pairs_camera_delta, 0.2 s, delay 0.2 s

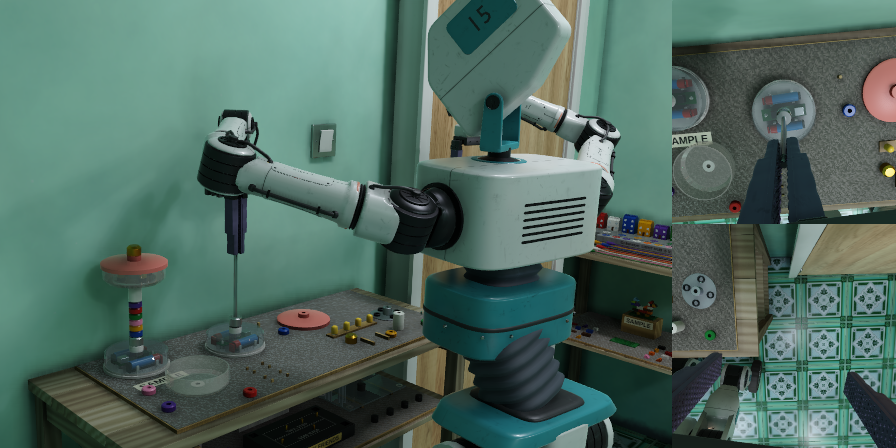R 347 -83 1870, -4 98 21, 81 -10 58, 128. L -212 51 1573, -3 98 21, 65 -14 74, 7. Base. Camera 621, 3 -98 -21

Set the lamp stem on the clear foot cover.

R: position x=+0 y=+0 z=+0 | L: position x=+0 y=+0 z=+0 rotation rx=-0.5 ry=+16.7 rz=+3.6 grip=+15 | base forward=+0 left=+0 turn_left=+0.0
